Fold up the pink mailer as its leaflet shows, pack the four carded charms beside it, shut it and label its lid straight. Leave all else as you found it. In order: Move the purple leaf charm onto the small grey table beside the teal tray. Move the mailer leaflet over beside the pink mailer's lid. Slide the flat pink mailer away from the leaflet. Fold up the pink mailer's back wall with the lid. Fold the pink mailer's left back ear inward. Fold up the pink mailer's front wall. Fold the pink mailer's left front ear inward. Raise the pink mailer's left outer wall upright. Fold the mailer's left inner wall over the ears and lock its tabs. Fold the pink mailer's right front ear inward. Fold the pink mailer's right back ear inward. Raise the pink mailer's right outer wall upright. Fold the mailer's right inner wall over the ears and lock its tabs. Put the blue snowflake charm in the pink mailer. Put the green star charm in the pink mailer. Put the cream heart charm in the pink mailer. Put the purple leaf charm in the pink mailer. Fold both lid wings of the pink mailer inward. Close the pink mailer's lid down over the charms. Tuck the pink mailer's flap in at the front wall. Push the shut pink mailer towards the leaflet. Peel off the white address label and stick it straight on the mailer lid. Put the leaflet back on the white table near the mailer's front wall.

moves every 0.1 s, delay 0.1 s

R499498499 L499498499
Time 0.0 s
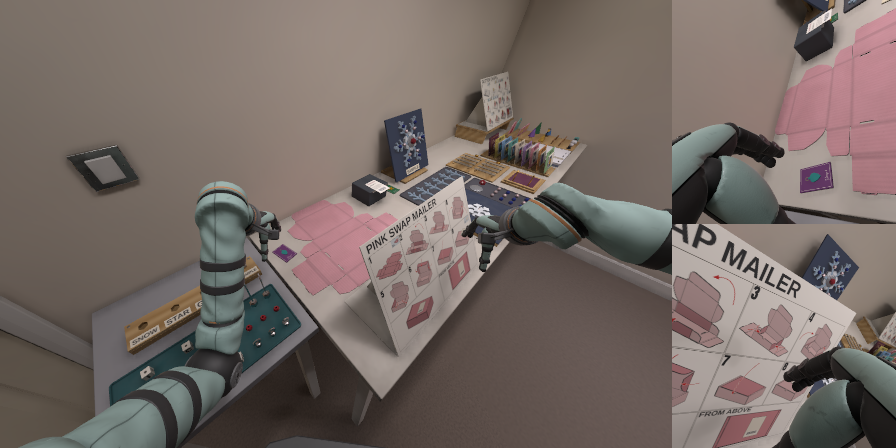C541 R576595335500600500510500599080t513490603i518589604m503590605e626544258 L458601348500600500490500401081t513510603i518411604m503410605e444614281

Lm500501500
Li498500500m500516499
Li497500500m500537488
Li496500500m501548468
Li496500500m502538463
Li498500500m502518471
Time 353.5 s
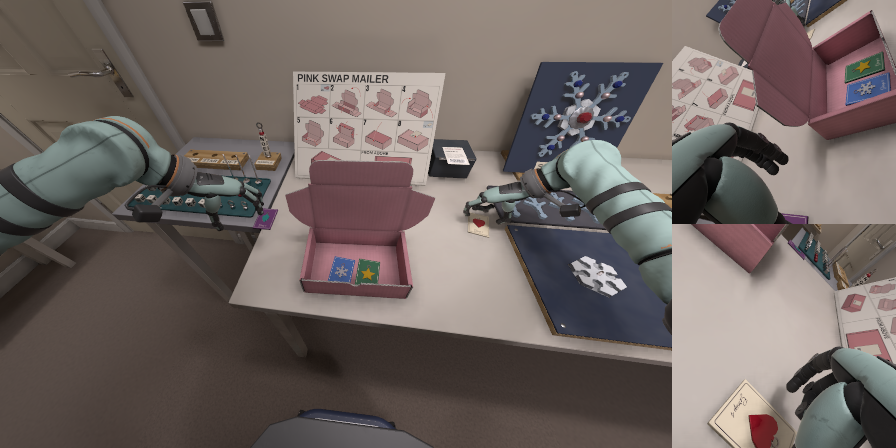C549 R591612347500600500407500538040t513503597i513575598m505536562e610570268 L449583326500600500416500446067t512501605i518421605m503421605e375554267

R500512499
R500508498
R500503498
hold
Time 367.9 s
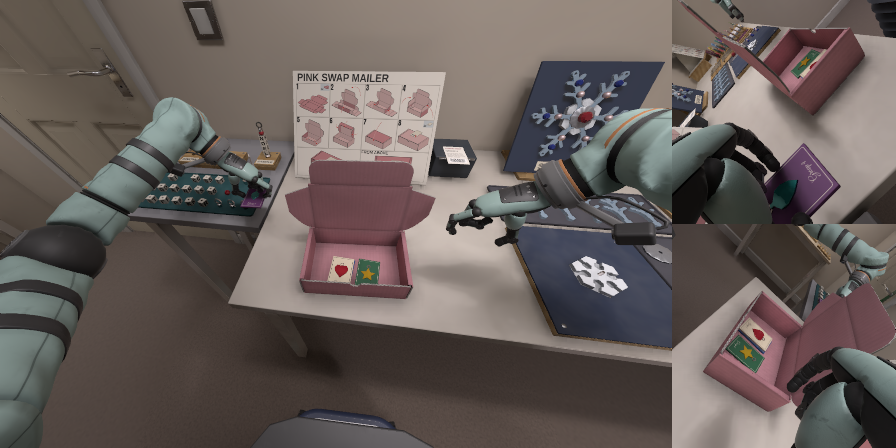C549 R557579308500600500405500533040t513503598i512576598m505536562e626555250 L447592352500600500401500512028t514488591i513432592m505462552e400564291

L492495446
L493499445499498499500
L497500445498497499500
L505500449499497500500
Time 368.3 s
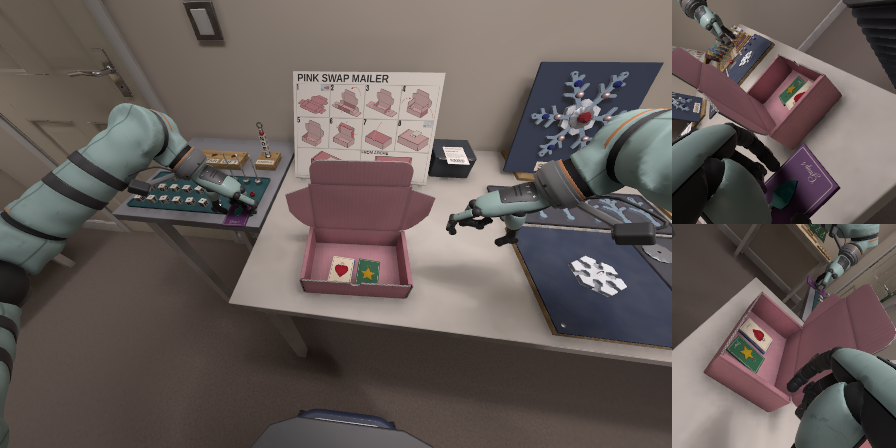C549 R557579308500600500405500533040t513503598i512576598m505536562e626556250 L444589331500600501400500509028t514488591i513432592m505462552e383563276

L524501464499497500500
L542502480499497499500
L552502490499497499500
L555502494499497499500
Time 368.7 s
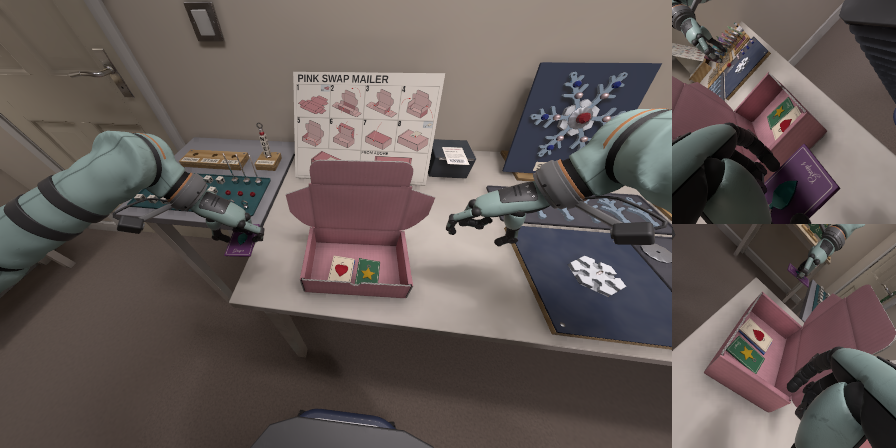C549 R557579309500600500405500533040t513503598i512576598m505536562e626556251 L454590316499600501400499504028t513488591i513432592m505462552e379563271

L555501496500497499500
L555501495500497499500e537514532
L555501495500497499500e540513530
L555502496500497499500e543510528
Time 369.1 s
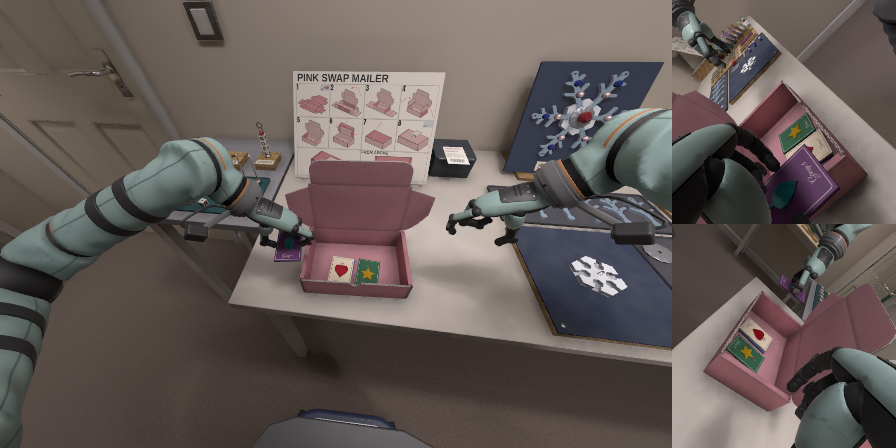C549 R557579308500600500405500533040t513503598i512576598m505536562e626555250 L477591313500600500400500499028t513488591i513432592m505462552e392567284

L555502496501497499500e545508525
L554504496501497499500e546508522
L551511496e545512516
L546520496500498499500e541518509
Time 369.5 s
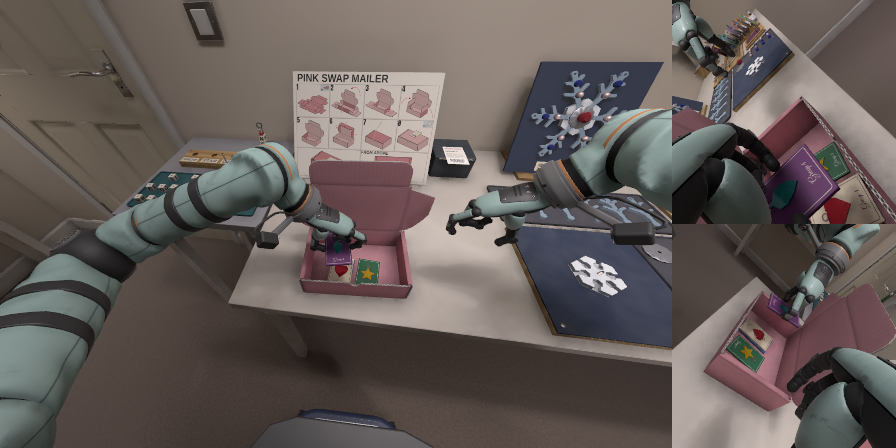C549 R557579308500600500405500533040t513503598i512576598m505536562e625555250 L501593312499600500400499495028t513488591i513432592m505462552e411570295

L530529497e527523500
L513535498e512527492
L503535498
L499529499
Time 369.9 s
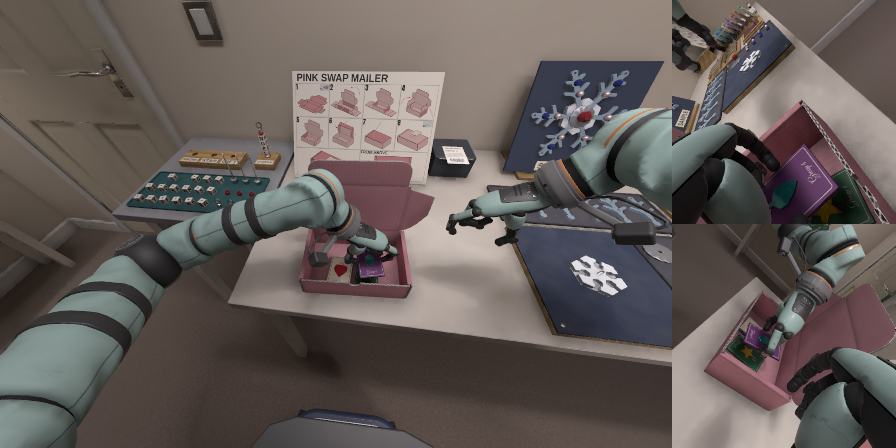C549 R557579308500600500405500533040t513503598i512576598m505536562e625555250 L514605311500600499400500493028t513488591i513432592m505462552e422579296

L499519499501500500500
L500510499
L500504499
hold
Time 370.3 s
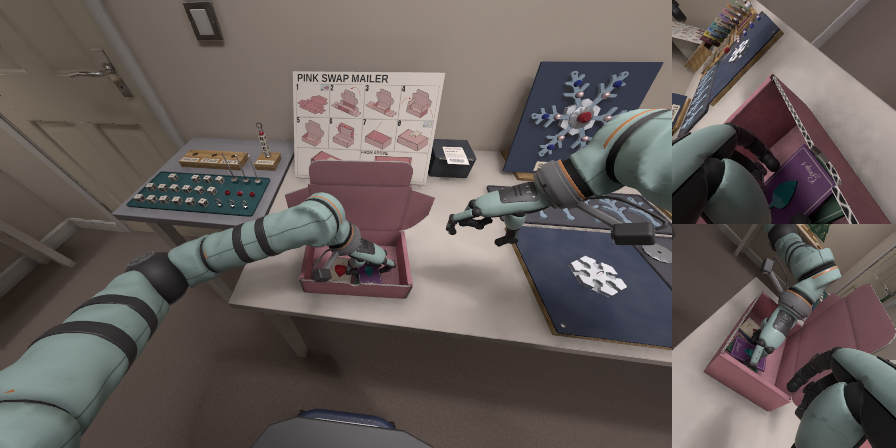C549 R557579308500600500405500533040t513503598i512576598m505536562e625556250 L515615311500600500400500493028t513488591i513432592m505462552e422585293

hold
hold
L499499500t500497499i501505499
L499498499t500500501i500501500
L499496499t500501500i500499500
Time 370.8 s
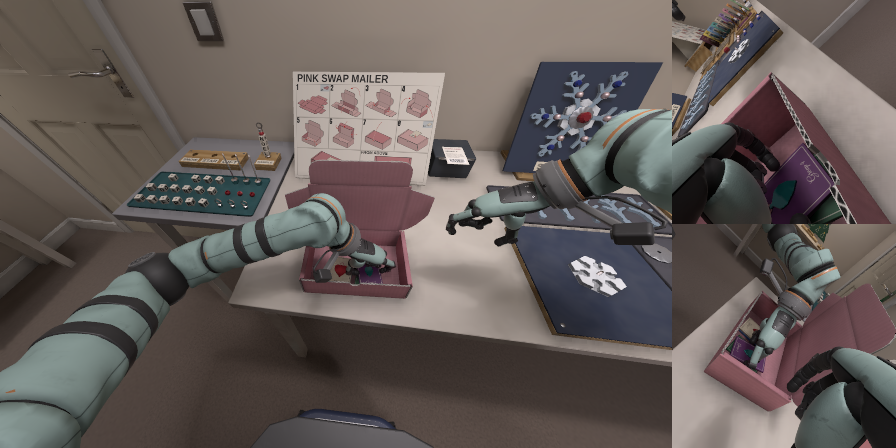C549 R557579309500600500405500533040t513503598i512576598m505536562e625556251 L515615311500600500400500493028t513488591i513432592m505462552e422585293

L499495499t499502500i500498501
L499494499t500503500i500497502
L499494499t500508506i500493507m500501504
L499493500i500494506m500500505
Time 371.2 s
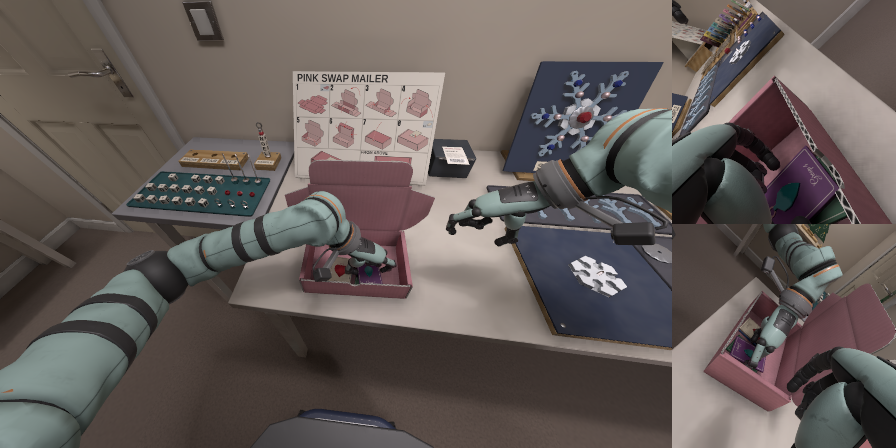C549 R557579308500600500405500533040t513503598i512576598m505536562e625556250 L515613311500600500400500493033t513491592i513428594m505462553e422584294

L499490500m500500505
L498477499m500500505
L496463499m500501504
L489457499m500501504
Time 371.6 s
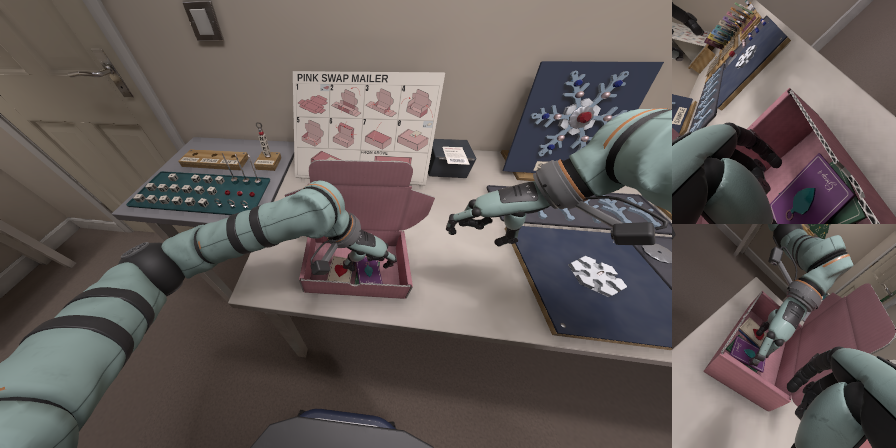C549 R557579308500600500405500533040t513503598i512576598m505536562e625556250 L514606311500600500400500493041t513496597i513424599m505463559e422581295

L479458500500499500500
L466467499500495500500m500500502e472481497
L456477498499491500500
L451485497499488500500
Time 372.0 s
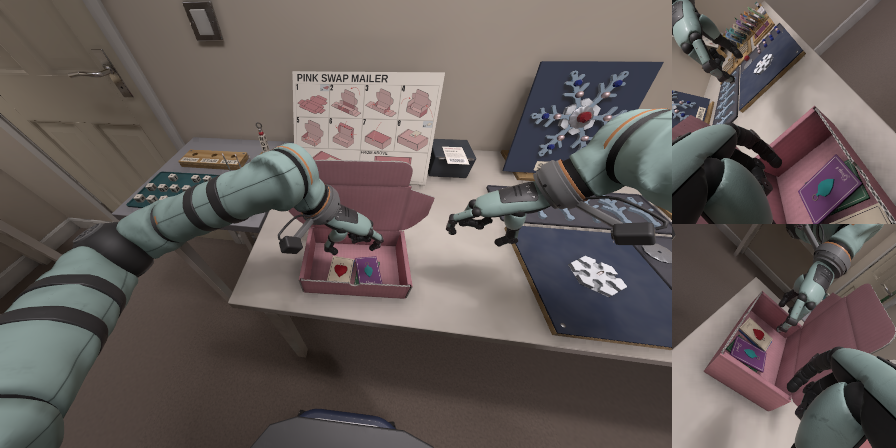C549 R557579308500600500405500533040t513503598i512576598m505536562e625555250 L503590311500600501401500488040t513496597i513424599m505463562e414570297

L449488496500487500500
L449490496500487500500
L449491496499487500500
L449491497499487501500e460484464
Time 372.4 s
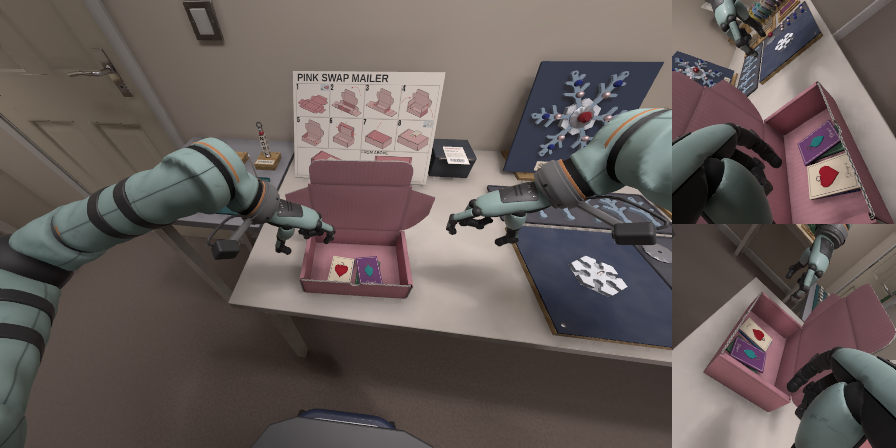C549 R557579308500600500405500533040t513503598i512576598m505536562e626556250 L482586310501600501405501469040t513496597i513424599m505463562e394563287

L453491497499488501500
L471494497500492501500
hold
L499499500
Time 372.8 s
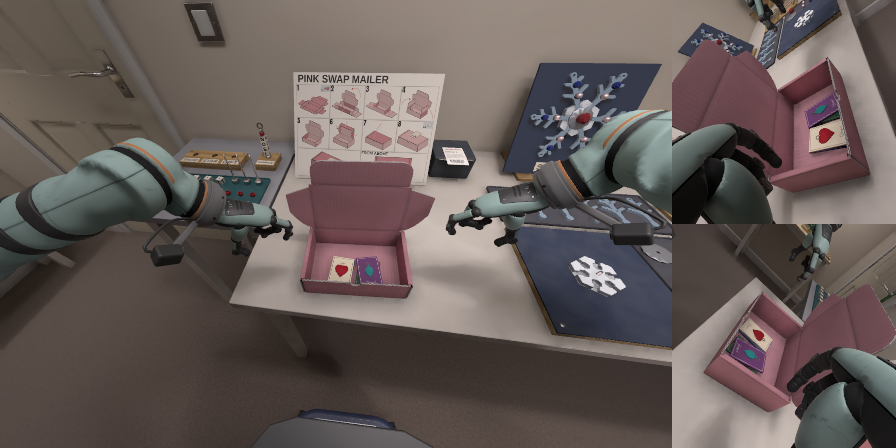C549 R557579309500600500405500533040t513503598i512576598m505536562e626556251 L466583309500600500410500456040t513497597i513424599m505463562e379556273

hold
hold
hold
R500495498 L499495498e500495500
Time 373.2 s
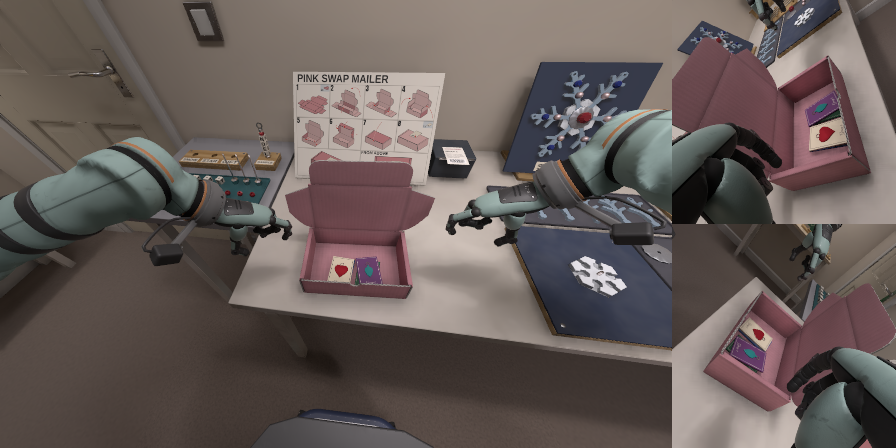C549 R557579309500600500405500533040t513503598i512576598m505536562e626556251 L466583309500600500410500456040t513497597i513424599m505463562e379556272

R500487498e499485498 L500487498e499480496
R500478498e498473496 L500479498501500499500e500468494
R500474497501500500500e497471496 L499474497e500466493
R500475498e496476498 L499475498500500500500e502471496
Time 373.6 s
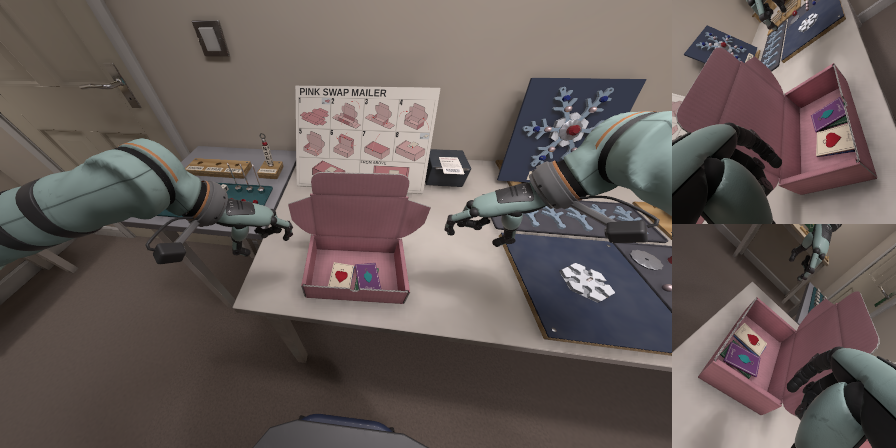C548 R557579312500600500405500533040t513503598i512576598m505536562e626555253 L466583312500600501410501456040t513497597i513424599m505463562e379554274

R500479500e495478498 L500478500e503474497
R500486501499500500500e495481498 L500486501e503479497
R500495501e496489499 L500495501499500500500e503487498
hold
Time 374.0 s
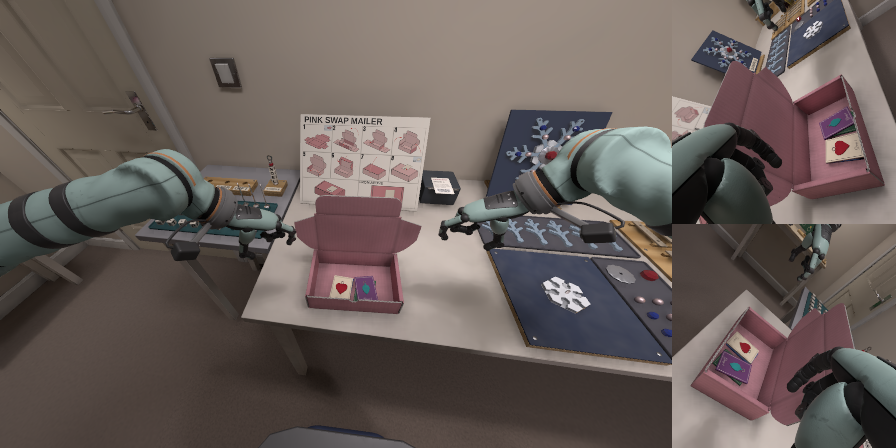C545 R558583319500600500405500533040t513503598i512576598m505536562e625556258 L467587319500600501410500456040t513496597i513424599m505463562e380553279

L500500500
hold
hold
hold
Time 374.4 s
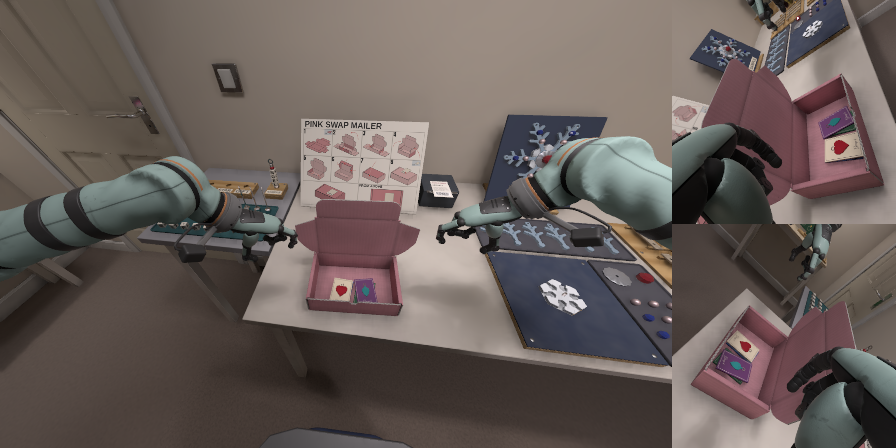C545 R558584319500600500406500533040t513503598i512576598m505536562e625556258 L467589320500600500410500456040t513497597i513424599m505463562e380553279

Lt500501501i500499501
Lt500505504i500495504
R500499499 Lt502509506i500490505
Lt502512505i500489504
